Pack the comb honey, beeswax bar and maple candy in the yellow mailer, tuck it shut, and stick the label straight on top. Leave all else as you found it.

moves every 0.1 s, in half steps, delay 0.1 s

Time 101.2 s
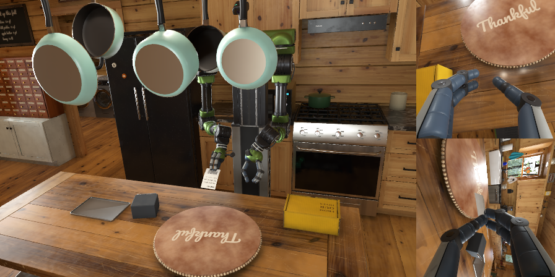C521 R500682615467530410490405471000t500495644i512506646m488507646e489659736 L541685586480579443419519555024t500521645i512480647m488480647e596660681

hold
R501504497
Rm500482490
hold
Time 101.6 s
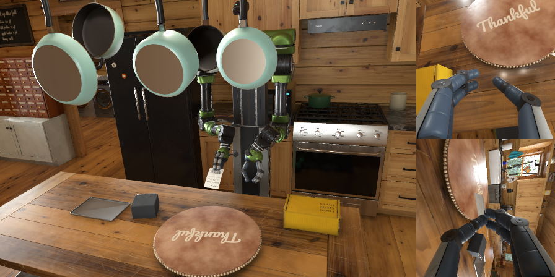C521 R501682615467530411490405471000t500495644i512506646m488507646e489659736 L541685586480579443419519555024t500521645i512480647m488480647e596660681

hold
B500504500
B501512500
B503520500
B504528500
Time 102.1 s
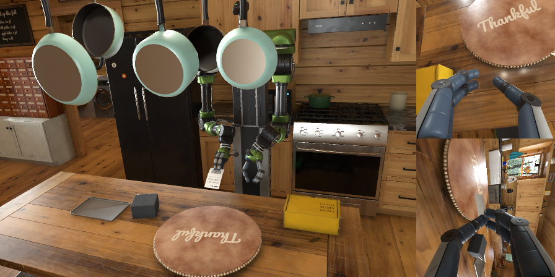C521 R503682614467530411489405472000t500495644i512506646m488506646e493659733 L543684585480579442419519555024t500521645i512480647m488480647e600660679

B504535500
B504542500
B505548500
B506553500
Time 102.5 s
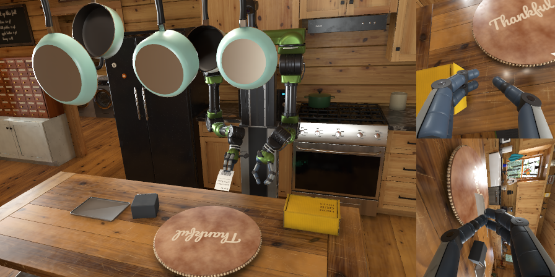C521 R519682606467530411490405471000t500495644i512506646m488506646e509659725 L559685577480579443419519555024t500521645i512480647m488480647e616660671

B507557500
B507560500
B507562500
B508564499
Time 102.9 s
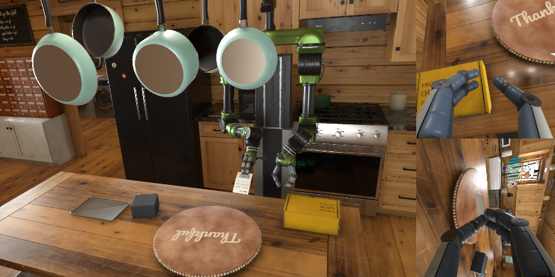C521 R539682596467530411490405471000t500495644i512506646m488506646e527659717 L579685567480579443419519555024t500521645i512480647m488480647e633660662

B508564499
B507563500
B507561500
B507558500
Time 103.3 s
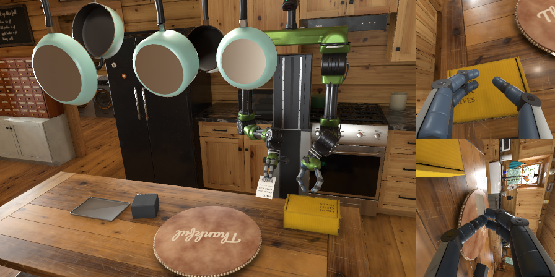C521 R568682581467530411490405471000t500495644i512506646m488506646e558659701 L607685552479579443419519555024t500521645i512480647m488480647e665660646

B506554500
B505549500
B505543500
B504537500
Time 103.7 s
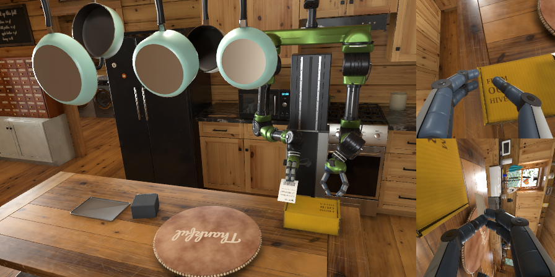C521 R589682571467530411490405471000t500495644i512506646m488506646e578659691 L629685542479579443419519555024t500521645i512480647m488480647e685660636

B503530500
B503522500
B502514500
Rt500519489i500481490
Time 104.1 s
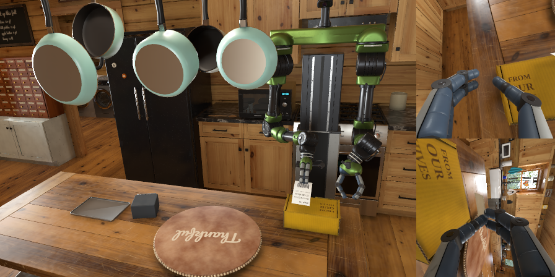C521 R599682566467530411490405471000t500495644i512506646m488506646e586659687 L639685536479579443419519555024t500521645i512480647m488480647e693660632

hold
hold
hold
hold
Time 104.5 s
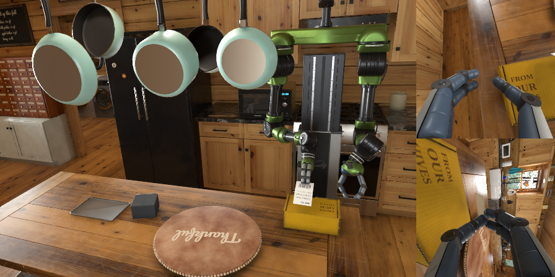C521 R599682566467530411489405472000t500495644i512506646m488506646e587659686 L639684536480579443419519555024t500521645i512480647m488480647e694660631

hold
hold
hold
hold
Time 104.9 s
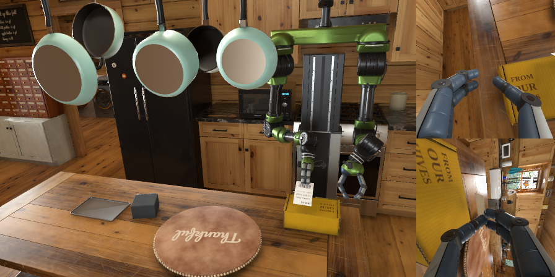C521 R600682565467530411490405471000t500495644i512506646m488506646e587659686 L640685536479579443419519555024t500521645i512480647m488480647e694660631

hold
R495510498 L489504500502500499500
R494520496 L480508500504498498500
R491536495502498499500t500519490m500481489 L466514501507498497500
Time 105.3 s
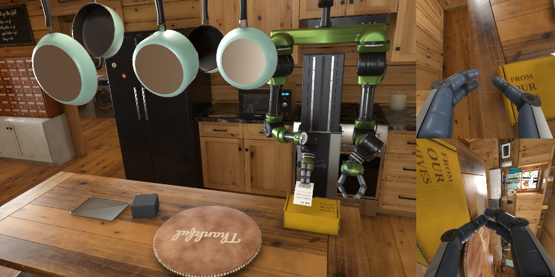C521 R600682565467530411490405472000t500495644i512506646m488506646e587659686 L639685536480579443419519555024t500521645i512480647m488480647e694660631

R490548496506498498500 L452520505511496495500
R491554499511498495500 L440522508513496495500
R495554504517498493500 L432522509515496494500
R500550511524498490500 L427524511517496495500
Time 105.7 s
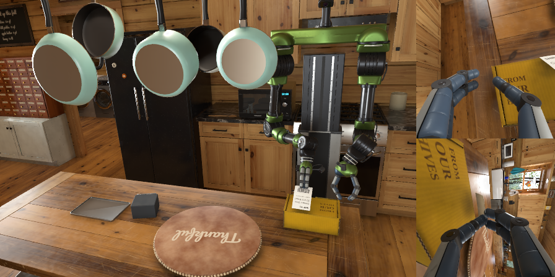C521 R598689565468533411489406469000t500495644i512506646m488506645e588659687 L632687537483583447418518555024t500521645i512480647m488480647e692660628

R504546514528500490500 L420526512519494494500
R505540513528500490500 L412528513521494493500
R505532511527500491500 L405530516526494494500
R503524507521500493500 L403530517527494493500
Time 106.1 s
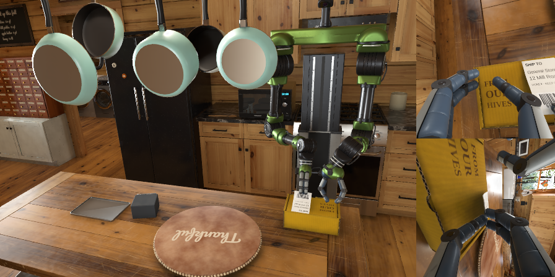C521 R599697568471549418483413454000t500495644i512506646m488506645e589660684 L617691541488589457417515553024t500521645i512480647m488480647e684658619

R502516504 L405530516527496493500
L421524514523496493500
R499506498504500498500 L443518509517498495500
L467512505
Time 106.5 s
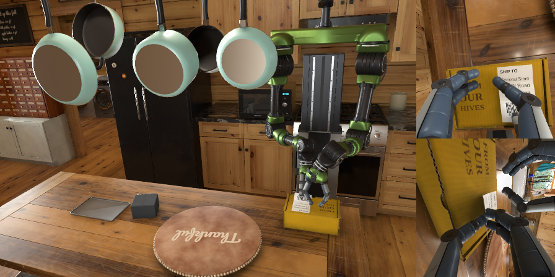C521 R599699569472555421481417448000t500495644i512506646m488506645e589660683 L604695544493595469416511553024t500521645i512480647m488480647e676655612

hold
hold
hold
hold
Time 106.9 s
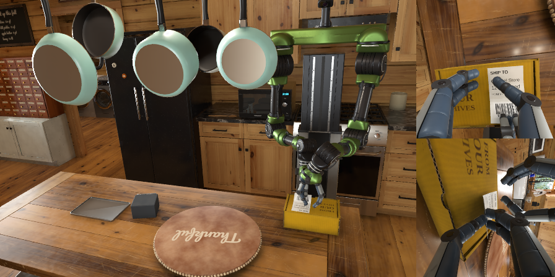C521 R599700569472556422481417447000t500495644i512506646m488506645e589660682 L600696545495596473416510553024t500521645i512480647m488480647e673654610

L483512501
L467518505
L454528509
L452534509501498502500
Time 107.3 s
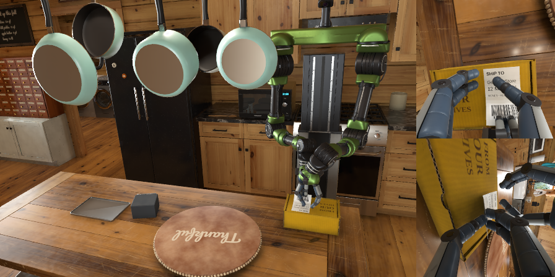C521 R599700569472556422481417447000t500495644i512506646m488506645e589660682 L597698546494596473416510553024t500521645i512480647m488480647e672654610

L462538507
Rt500514493i500485493m500486492 L477536503
R500500496t500505498i500495498m500495498 L489526500
R500498494t500499500i500501500m500501500
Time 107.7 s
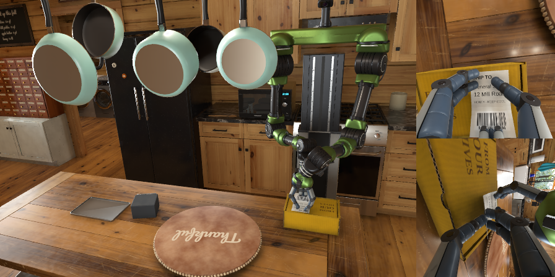C521 R599699569472556422481417447000t500494645i512506647m488506646e589660682 L591702547494596473415509552021t500518644i512480647m488479646e669653609

R499498492t500498500i500502500m500502500 Lt500505502
R498498490t500497500i500503500m500503500 L498520494
R498498490t500496500i500504500m500504500 Lt500506502
Rt500487500i500511500m500511500 Lt500507503m500502501
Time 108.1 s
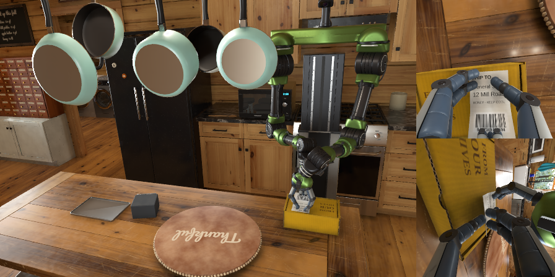C521 R599698569472556422481417447001t500491645i512509647m488509646e590660681 L591702547494596473415509552021t500517644i512480647m488479646e669653609

Rt500485500m500509501 L498520496t500508503
Rt500486500m500507501 Lt500509503
R498504496t500491500
R499504498t500495500i500501500m500502500 Lt500510503
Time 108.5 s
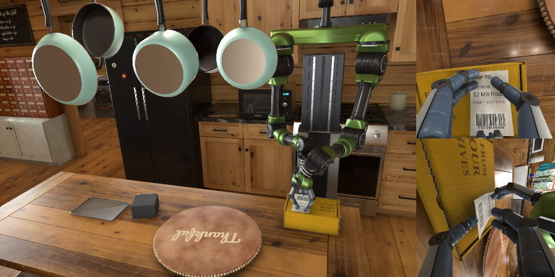C521 R599698568472556422481417447024t500477645i512518647m488517646e590660681 L591702547494596473415509553021t500518645i512480647m488479647e669653609

R501504502t500498500 Lm500502500
R502506506t500500501 Lt500511503
R501506508t500502500 Lt500512503
R502506510t500503500
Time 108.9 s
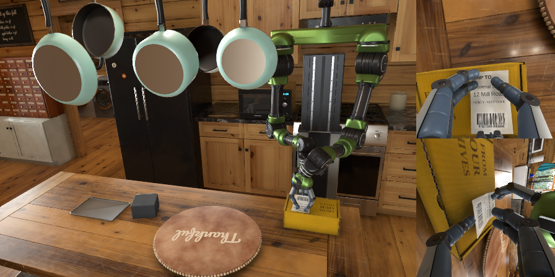C521 R599698569472556422481417448028t500474646i512519647m488519646e590660681 L591702547494596473415509553021t500518645i512480647m488480647e669653609

R503504512t500504500 Lt500513503
R504504514t500504500
R504504514 Lt500514504
R504504516t500503499
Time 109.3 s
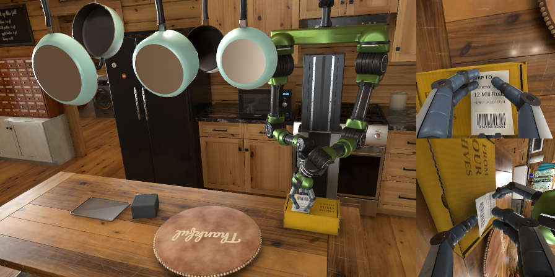C521 R600698570472556422481417448023t500479646i512519647m488519646e589660683 L591702547493596474415509553021t500519645i512480647m488481646e669653609

R507504517 L497522497499500498500t500514504
R505504517t500500499 L497522497m500500501
R509504527 Lt500515504
R511500541t500495500i500504500m500504500 Lm500499501
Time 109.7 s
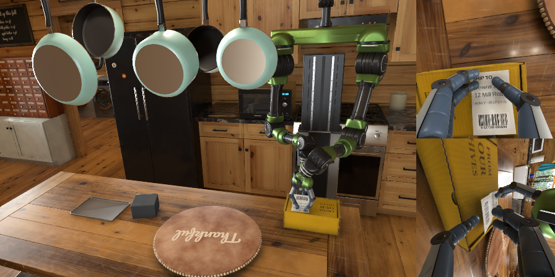C521 R601698574472556422481417447022t500480645i512519647m488519646e588659685 L591702547493596473415509553021t500519645i512480647m488482647e669653609

R498496553498500501500t500488500i500512500m500512500 Lt500515503
R477490559496500502500i500511500m500511500 Lt500515503m500498500
R443482565494500502500 Lt500516503
R412474570491500504500 Lm500497500
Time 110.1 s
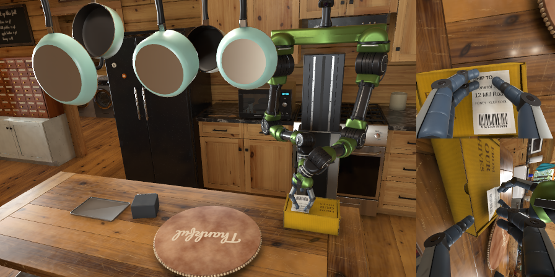C521 R599696585472554421482416449043t500469645i512529647m488529646e584657697 L591702547493596473415509553022t500520645i512480647m488482647e669653609

R394470573489500505500
R389468573489502505500
R405472562491502504500 Lt500517504m500498501
R424478547493502503500
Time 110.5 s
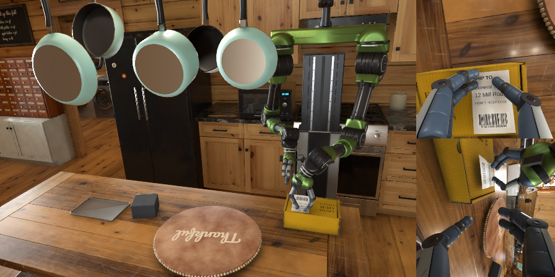C521 R582690598471549418483413454045t500468645i512530647m488530646e591650716 L591702547493596473415509553023t500520645i512480647m488480647e669653608

R454490526494502502500
R476498510
Lt500517504m500499500
hold
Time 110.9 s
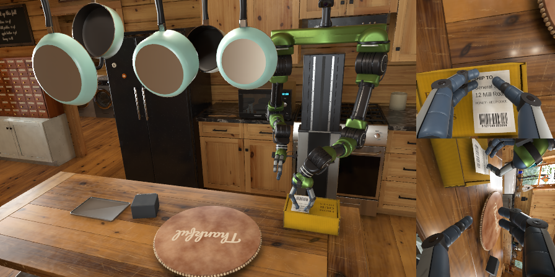C521 R577687601470546417484411456045t500468645i512530647m488530646e596647720 L591702547493596473415509553023t500520645i512480647m488479647e669653608

Lt500518504
hold
L496518500m500501500
L496510502
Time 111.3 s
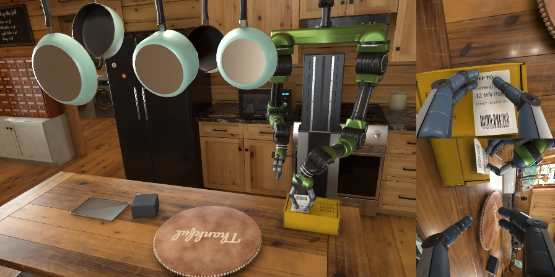C521 R576687601470546417484411457045t500468645i512530647m488530646e596647720 L591701547493596473415508553024t500521646i512480647m488479647e669653608

L500502511494502500500t500517503
L505496528484502503500t500512502
L514498548472504505500t500506500
L522500567463506509500t500500499
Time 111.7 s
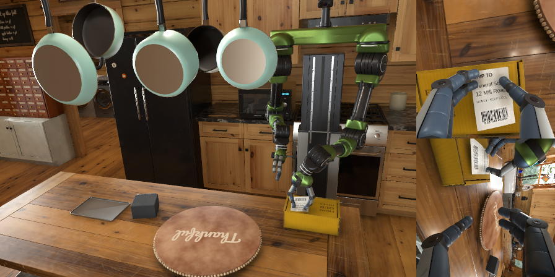C521 R576688601470547417484412456045t500468645i512530647m488530646e596647721 L591700550492595468416510553037t500534649i512480647m488480647e671654611

L524504568462508512500t500494499
L521514556467506509500t500489498
L512522534479504507500t500489498
L505528513t500492498
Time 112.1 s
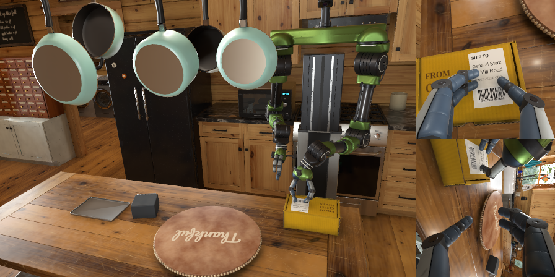C521 R576687602470546417484411457045t500468645i512530647m488530646e596647721 L595701561485585450417516553030t500527647i512480647m488480647e683659625

L501526502496502502500
Lt500497500
Lt500498500
hold
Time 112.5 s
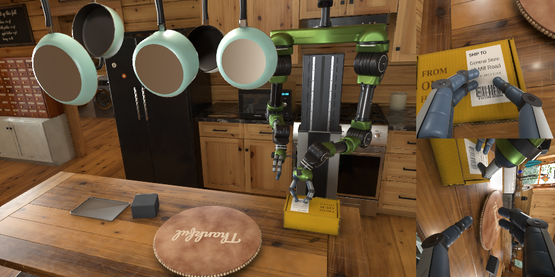C521 R576688602470546417484411457045t500468645i512530647m488530646e596647721 L595702562482583447417516553023t500521645i512480647m488480647e687660628

L506512498
L506502500498500496500
L511494511491500499500t500500501
L514492529481504506500
L517496545473506509500
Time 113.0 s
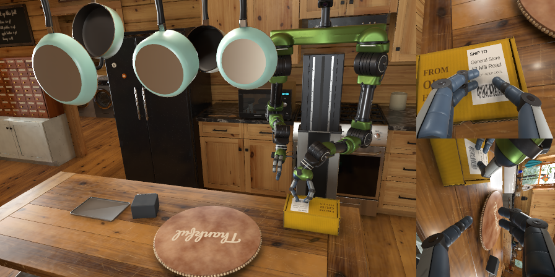C521 R576688601470547417484412456045t500468645i512530647m488530646e596647721 L596701563482582445417518553023t500521646i512480647m488480647e690660631

L518506549472506510500
L516516539478504509500
L510526520487504505500
L504526505494502502500
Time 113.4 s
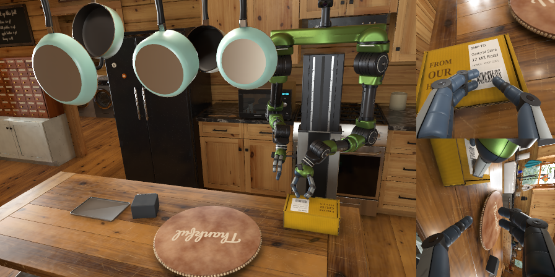C521 R576688602470546417484411457045t500468645i512530647m488530646e596647721 L599701570477572435418521553024t500521646i512480647m488480647e698660636

L498520496
Lt500501500
L500516496t500502500
Lt500503501
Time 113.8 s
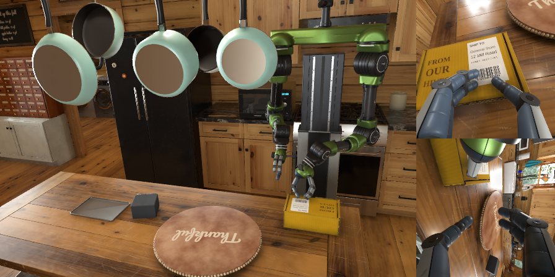C521 R576688601470546417484411456045t500468645i512530647m488530646e596647720 L599702571475570433418521553022t500519645i512480647m488480647e700660637

Lt500504501
hold
Lt500505501
hold
Lt500506502
hold
Lt500506502
Lt500511502i500496500m500495500
L503506497t500519501i500489500m500487499
L503496497499500498500t500522501m500487499
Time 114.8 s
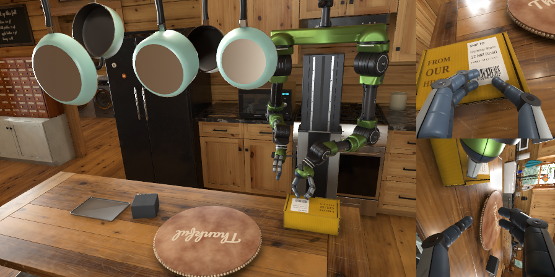C521 R576688601470546417484411456045t500468645i512530647m488530646e596647720 L599702571475570433418521553024t500520645i512479647m488478647e700660637

L511480495500498500500t500521501m500493500
L525466492499496503500t500515500
L549454488499494509500t500501500
L574450486500492511500t500492500
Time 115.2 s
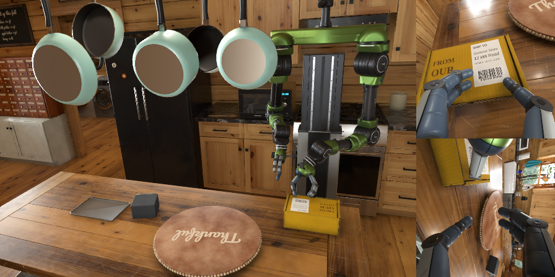C521 R576688601470547417484411456045t500468645i512530647m488530646e596647721 L601698571475569432417520552056t500543646i512470647m488469646e703660640

L603452481500488515500t500489500
L621456477501484517500
L631460475501482519500
L631462475501482519500
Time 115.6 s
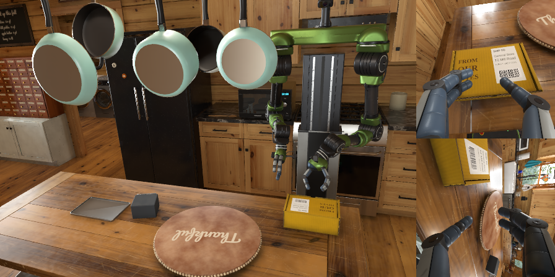C521 R576688601470546417484411456045t500468645i512530647m488530646e596647721 L619689568473567431412512546046t500533646i512469647m488469647e714657652

L621466477501484517500
L607472481500486515500
L583480485500488511500
L557486487499492507500
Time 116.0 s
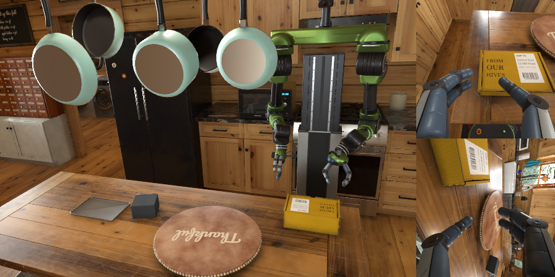C521 R576688601470546417484411456045t500468645i512530647m488530646e596647720 L639683565472565429408502538046t500532646i512469647m488469647e714653667

L531494491500494504500
hold
hold
hold
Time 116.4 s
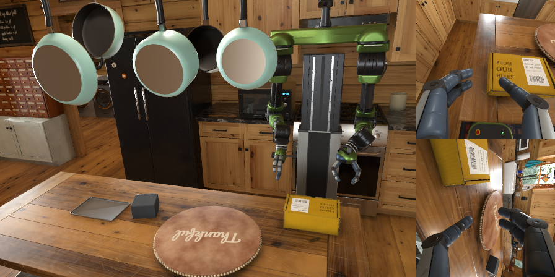C521 R576688601470546417484411456045t500468645i512530647m488530646e596647720 L645681564472564428407499536046t500532646i512469647m488469647e712652670

hold
L477510492502502495500t500496500i500504500m500504500
L453516487504506490500t500492500i500507500m500508500
L417524478506510484500t500493499i500505499m500505499
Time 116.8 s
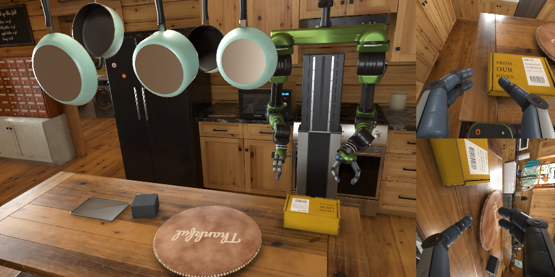C521 R576688601470546417484411456045t500468645i512530647m488530646e596647720 L642681563473565429407501536039t500529646i512472647m488472647e713653666

L391532472510514478500t500497500i500503500m500502500
L374534468511516476500t500495500i500505500m500505500
L369534466513516475500m500504500
L368536469513516475500i500504500m500504500
